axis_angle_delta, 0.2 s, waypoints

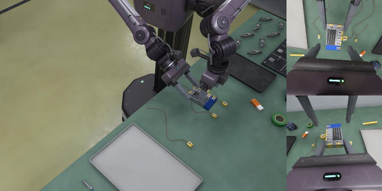R 454 357 168, 10 85 -51, 99 -12 0, 60. L 459 421 211, 2 -2 -100, -99 12 -2, 92. Camera 1217 590 1059, -55 -33 -77, -53 85 2

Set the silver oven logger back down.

right position: 0.0 0.0 0.1; rotation: 0.99 -0.14 -0.01 0.2; gripper: 3.9
left position: 0.0 0.0 -0.6; rotation: -0.72 0.70 -0.03 0.1; gripper: 8.4
